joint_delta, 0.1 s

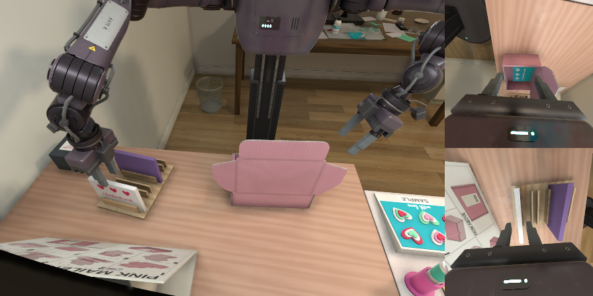R joints 104 35 -135 46 -69 33 23, 614 -432 1006, 0 0 -100, -99 17 0, 32. L joints 92 69 -95 114 -62 15 50, 456 193 1039, 9 -47 -88, 100 5 7, 70. Torso joints 805. Base. Camera 970 -85 1498, -70 -9 -71, -11 99 -2

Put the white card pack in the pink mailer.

R483503508502514489507500 L500500500501500500500500
